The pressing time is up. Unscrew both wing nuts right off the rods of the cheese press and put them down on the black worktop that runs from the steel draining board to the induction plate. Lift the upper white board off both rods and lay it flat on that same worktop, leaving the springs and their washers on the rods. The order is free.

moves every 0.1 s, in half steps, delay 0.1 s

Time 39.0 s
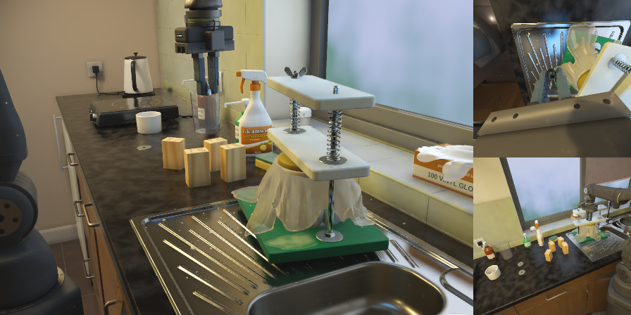C518 R483543481501600500581500559018

R430546551502536501500
R427548552499536502500
R427548552499536502500
R424550552502538501500
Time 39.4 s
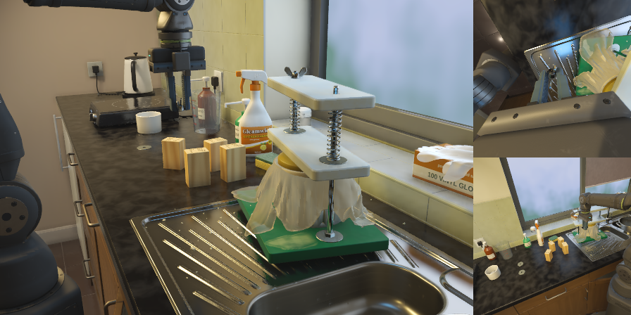C518 R468553492500600500594500534018

R423554554502538501500
R427560552502536501500
R432570550502534501500
R439580543502532501500
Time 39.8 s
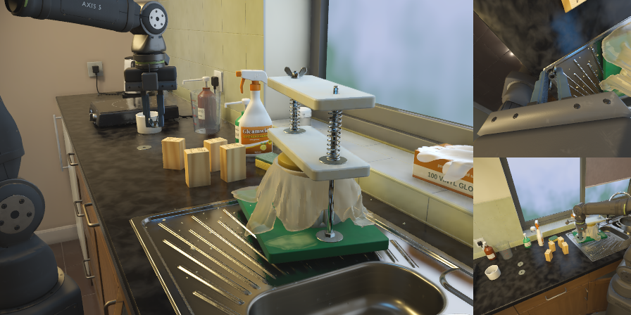C518 R451565503500600500600500507018

R450588536502528501500
R459596529500526500500
R470598522500522500500
R483592513502516501500
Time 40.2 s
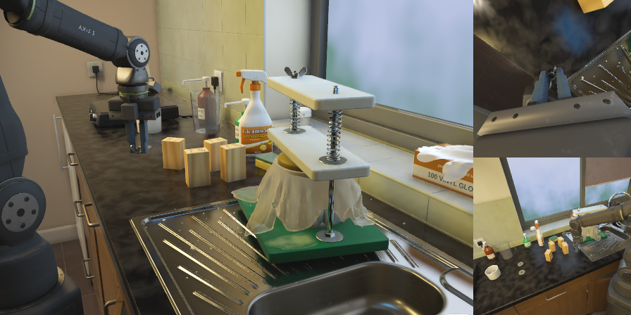C518 R440584511500600500599500486018

R491582506502510501500
R498568503
R500556500
R500546500
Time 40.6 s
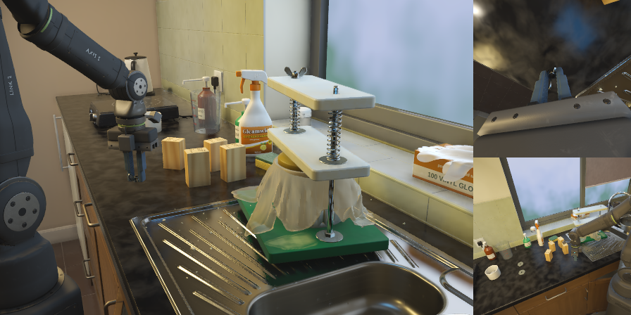C518 R437602512500600500597500477018

R500532500
R500518500
hold
hold
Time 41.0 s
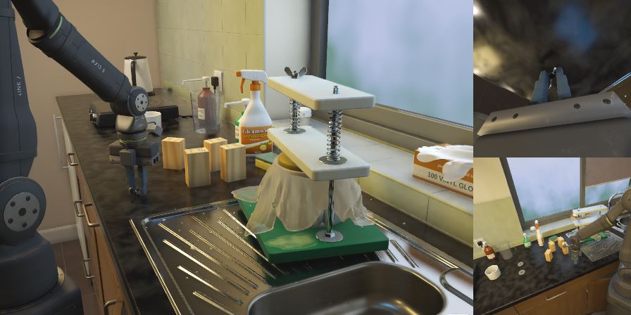C518 R437609512500600500597500478018

hold
R500502500
R500506500
R500510500
R500512500
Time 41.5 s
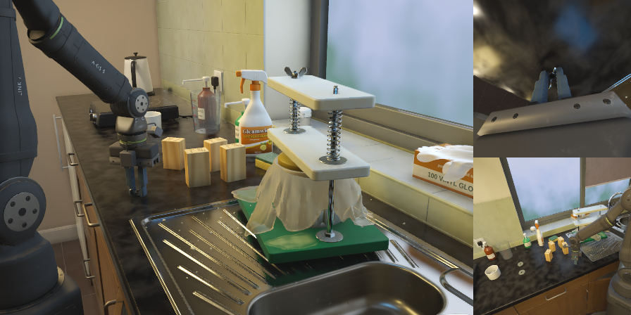C518 R437610512500600500597500478018

R500512500
R500500500
hold
hold
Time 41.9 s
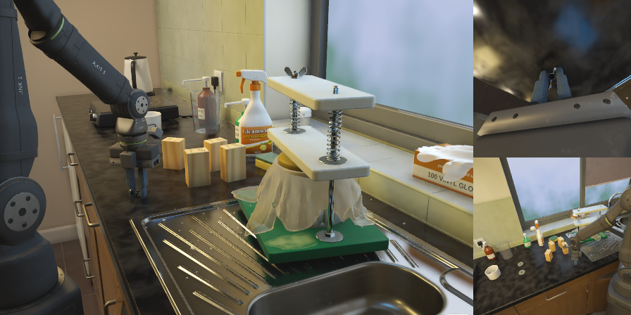C518 R437610512500600500597500478018

hold
hold
hold
R500500500500500500522
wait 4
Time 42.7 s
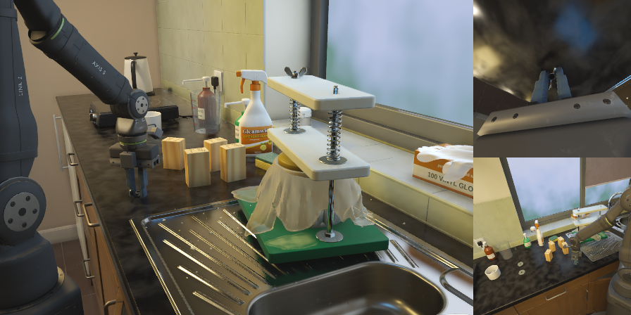C518 R437611512500600500597500478024

hold
hold
hold
R500472500
R500442500
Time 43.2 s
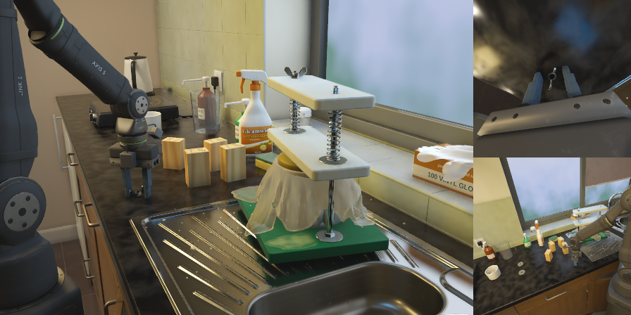C518 R437610512500600500597500478040

R503418499500504500500
R505406499500510500500
R513398498500518500500
R521398496500526500500
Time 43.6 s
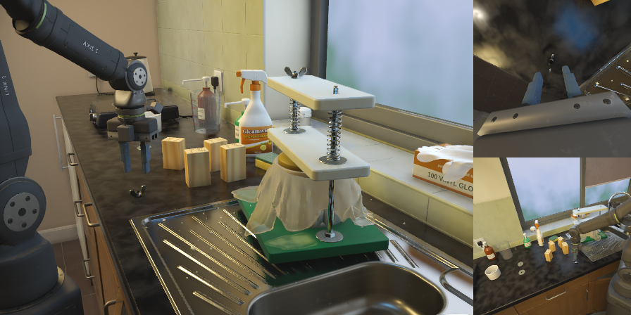C518 R438594512500600501597500474040

R532396494500532500500
R540402492499534502500
R550408491497536501500
R556418489498536499500
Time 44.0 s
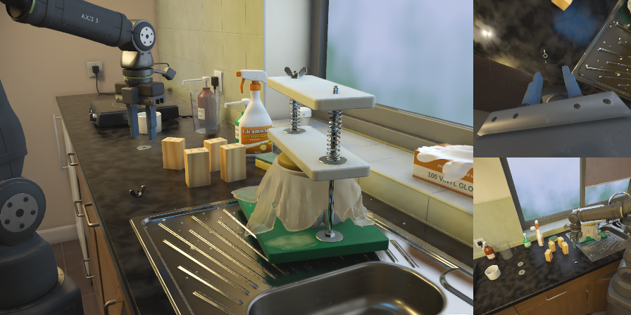C518 R444572511500600501589500454040

R561428488500536500500
R566434488500536500500
R566442488500536500500
R564444487498536499500
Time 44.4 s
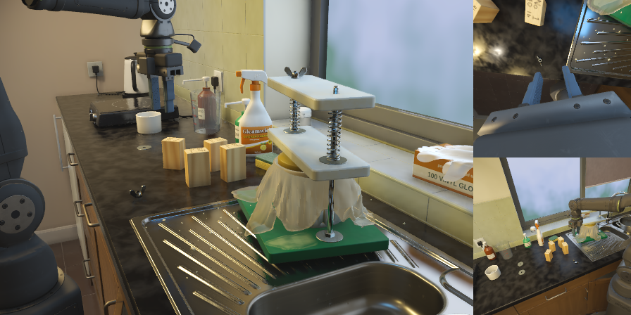C518 R459554508500600500571500429040

R564446487498536499500
R564446487500536500500
R567448486500536500500
R568450488500536500500
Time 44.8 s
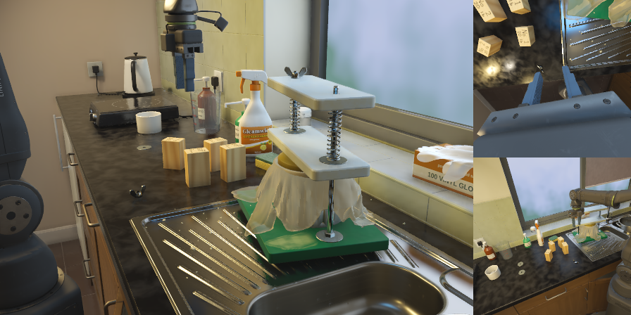C518 R472542506500600500549501413040

R572452485498536499500
R575458484498536499500
R582464484500536500500
R586470485500536500500
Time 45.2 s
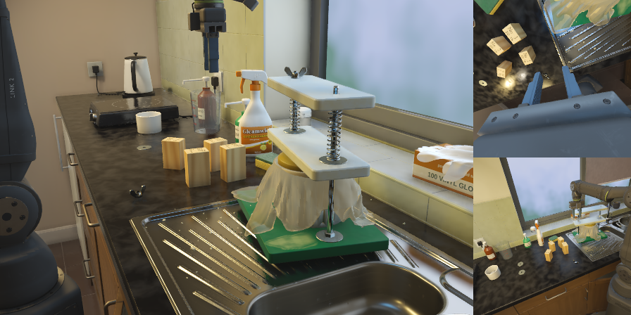C518 R489532503500600500523500403040

R593476481500536500500
R597482479499534497500
R600490478499532497500
R593496481500528500500
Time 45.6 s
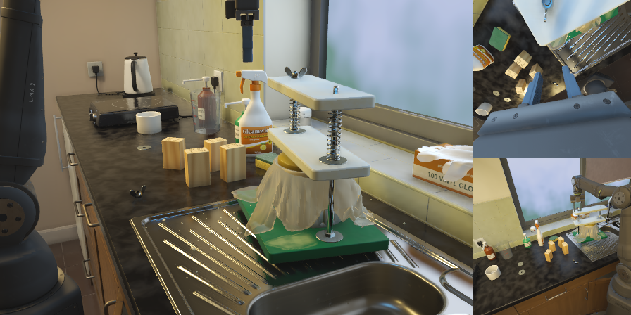C518 R509527499500600500497500400040

R586504485500524500500
R574506486500518500500
R561504488500512500500
R548504490500510500500
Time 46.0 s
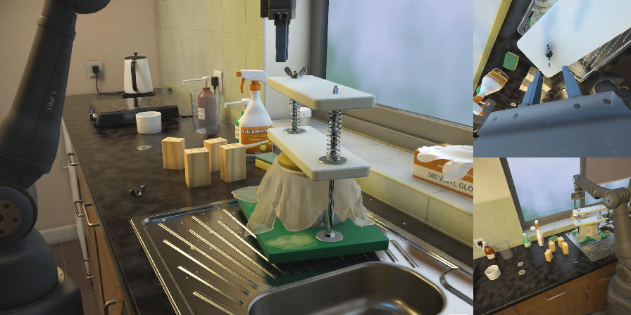C518 R527527496499600500481500402040

R526502495499506497500
hold
hold
hold
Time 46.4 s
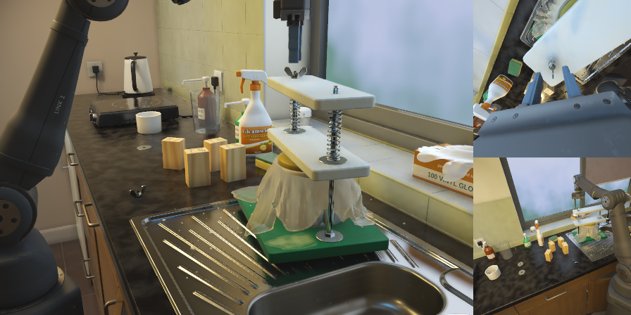C518 R532528495500600500477500403040

R500518500
R503536499
R504538498
R503528499
R501516498
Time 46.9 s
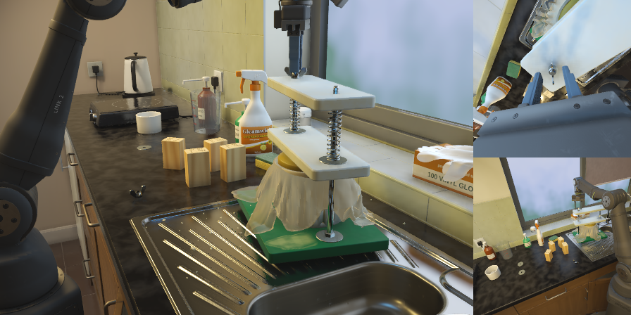C518 R532534495500600500477500403040

hold
hold
hold
R499500502500500500473
hold
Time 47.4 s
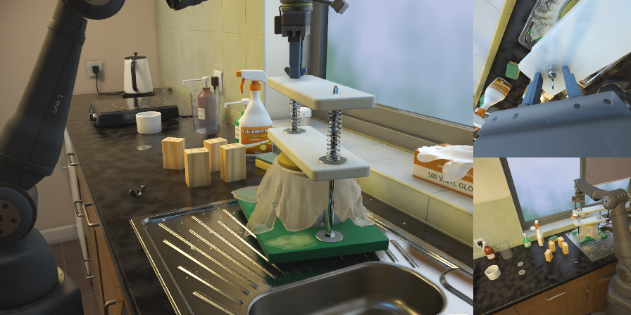C518 R532536494500600500477500403040

R500500500
hold
hold
hold
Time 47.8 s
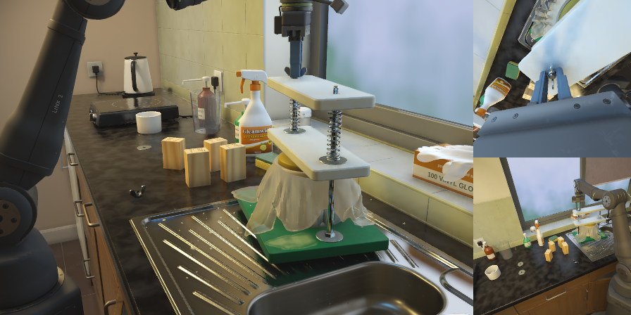C518 R532536494500600500477500403018

R500500500500492500500
R500500500500454500494
R500498500500412500500
R500498500500392500500
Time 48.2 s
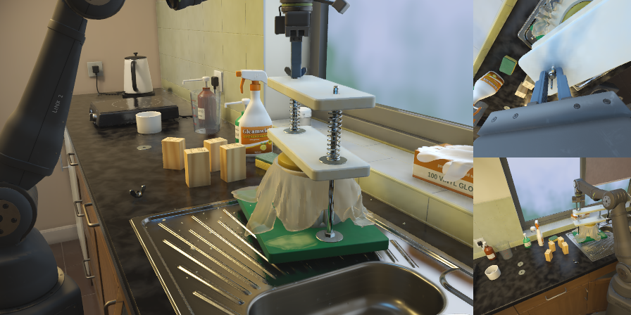C518 R532536494500600500500500400018

R500500500500390500500
R500500500500386500500
R500500500500384500500
R500500500500388500500
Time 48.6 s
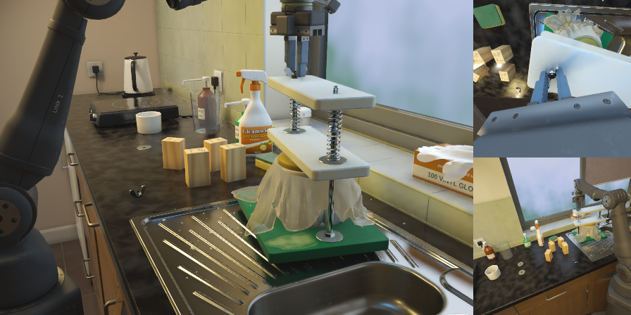C518 R532535495500600500566500425018

R500500500500396500500
R500500500500436500500
R500500500500476500500
hold
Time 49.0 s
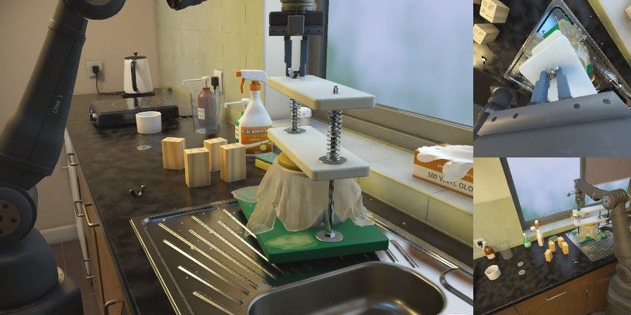C518 R532535495500600500599500485018

hold
R500500500500500500530
hold
hold
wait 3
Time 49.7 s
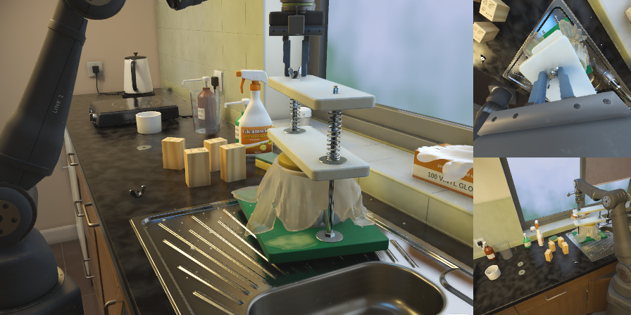C518 R532535495500600500599500486024

hold
hold
R514494523
R522490544
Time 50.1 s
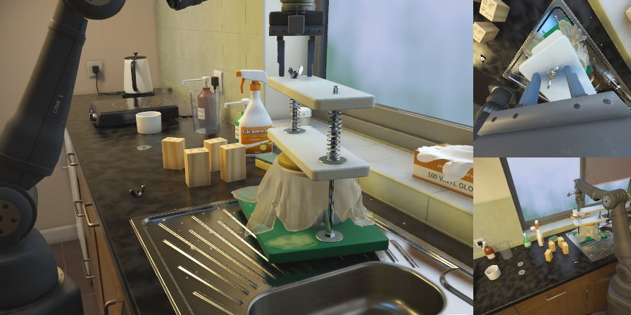C518 R532535495500600500599500486048

R499492551
R465490542
R444494520
R438498491
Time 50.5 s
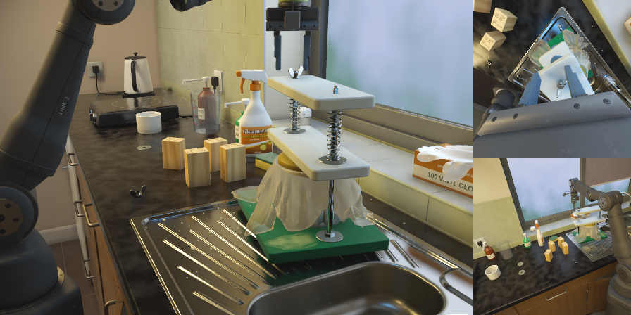C518 R529533504500600500599500486048

R444498461500504500500
R460500443500510500500
R494500436500512500500
R524498442500510500500
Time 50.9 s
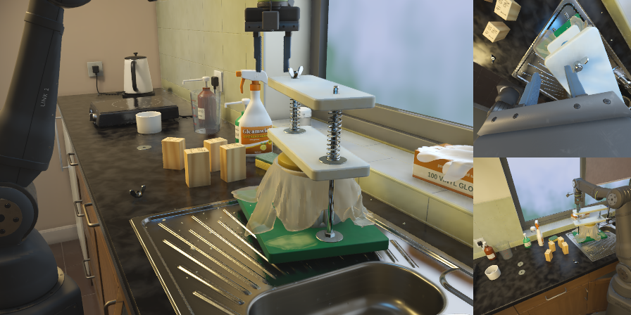C518 R519533495500600500598500481048

R526500464499506502500
hold
R503502499
hold
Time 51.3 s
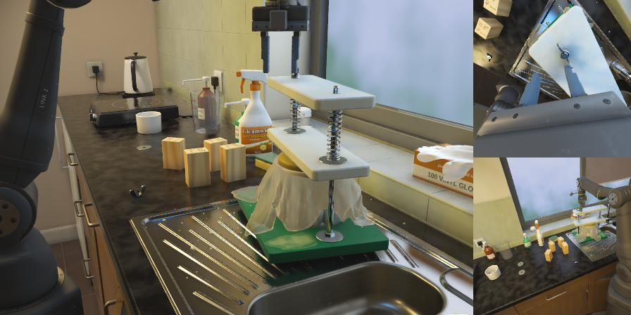C518 R523533489500600500598500478047

R506500501
R529500518500506500500
R550500537501510498500
R537502559500510500500
R504500568500510500500
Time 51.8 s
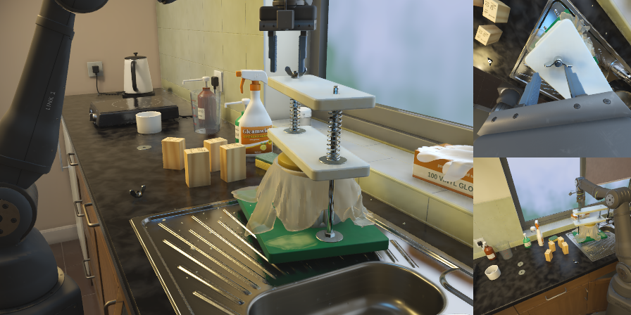C518 R529533493500600500597500474048

R463500550500512500500
R439498512501512498500
R445498471501512498500
R474498447500512500500
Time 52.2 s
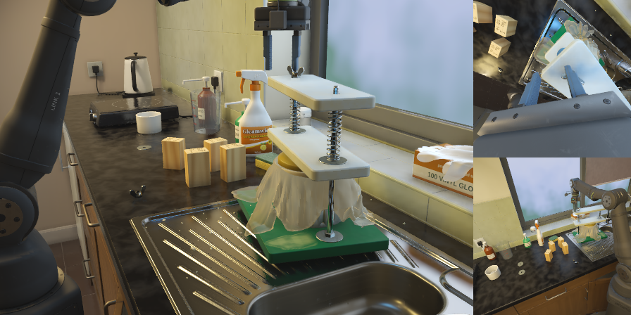C518 R523533502500600500594500466048

R517500445499512502500
R551500466499510502500
R560502506500512500500
R548500541500512500500
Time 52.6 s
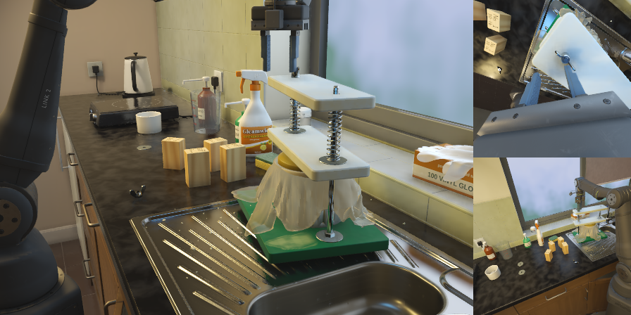C518 R525533492500600500591500459048

R513500564500512500500
R477500561500512500500
R448498527501510498500
R444500485500510500500
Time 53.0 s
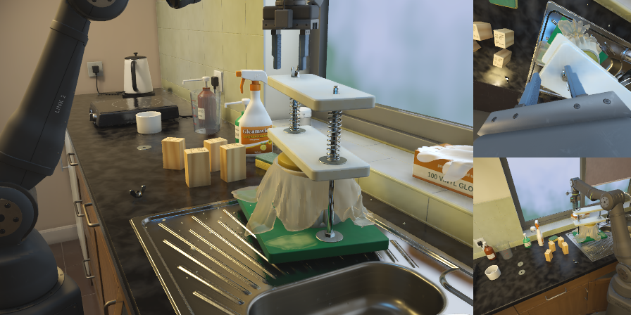C518 R528532503500600500587500450048

R463496452500512500500
R498500438502512501500
R538500457502512501500
R562500491500512500500
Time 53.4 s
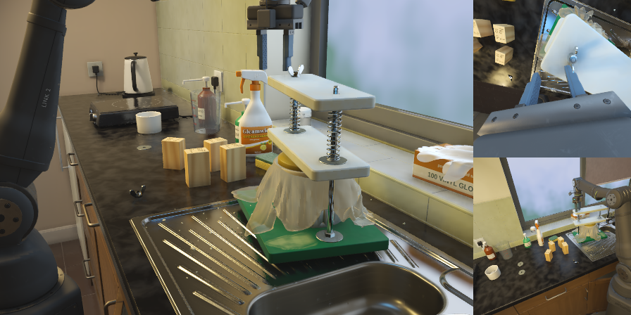C518 R521532495500600500582500443048

R558500532497512501500
R530500558498510499500
R489502561500510500500
R453498539500512500500
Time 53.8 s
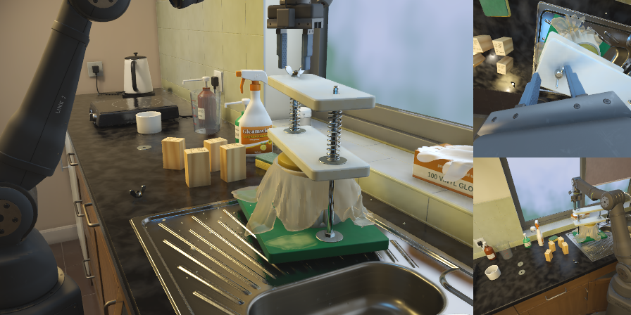C518 R531532498500600500578500437048

R442498500500512500500
R452498464501510498500
R489498442502512501500
R528498447499512502500
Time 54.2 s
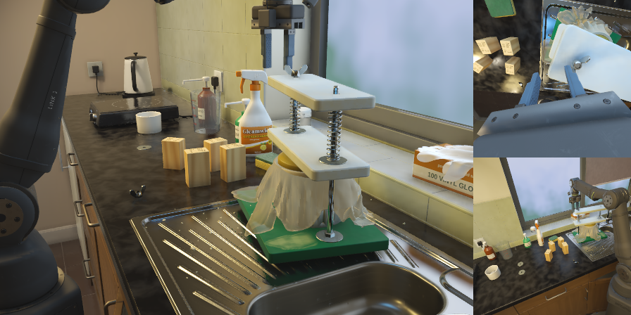C518 R522532501501600500572499430048

R556502478499512502500
R561500516500512500500
R540502550500510500500
R507500565500510500500
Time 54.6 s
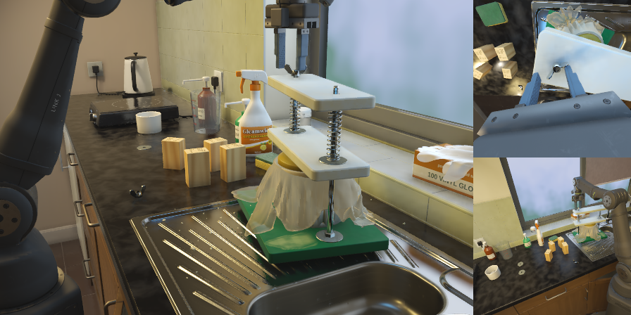C518 R529532496500600500566500425048

R468500546500512500500
R442500514501512498500
R446496474501510498500
R469500446500510500500
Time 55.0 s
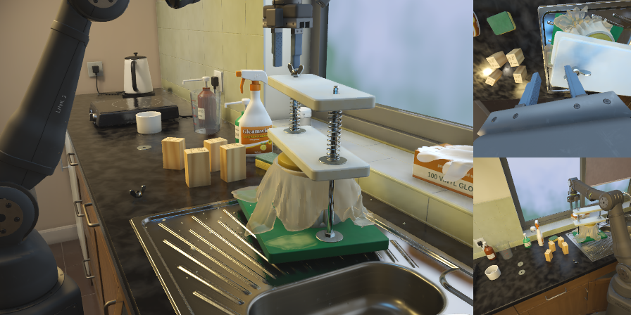C518 R526532505500600500558500419048

R513498444500512500500
R550498467500512500500
R567500501499512502500
R554500535500512500500
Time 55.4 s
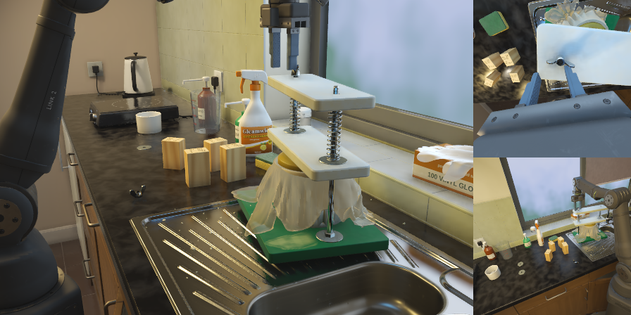C518 R527531496500600500551500414048

R520502556500512500500
R478500559500510500500
R449500530500510500500
R442500491500512500500
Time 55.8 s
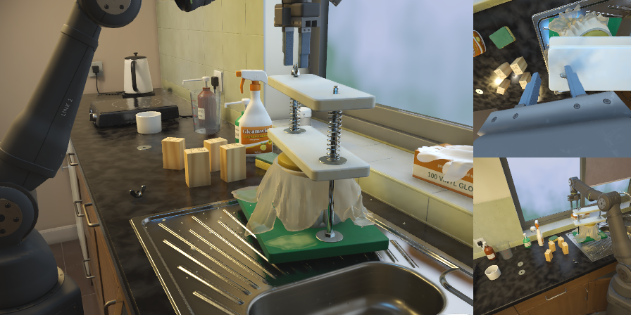C518 R532532505500600500544500410048

R462496454501512498500
R497498440500512500500
R536498452500512500500
R562500486500510500500
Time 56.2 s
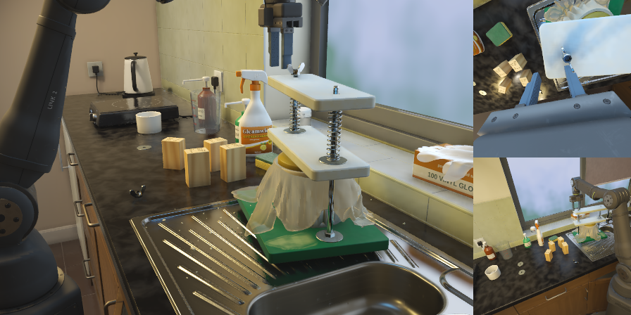C518 R524531500500600500537500407047

R560502525500510500500
R538502553500512500500
R495500558500512500500
R456498541500510500500
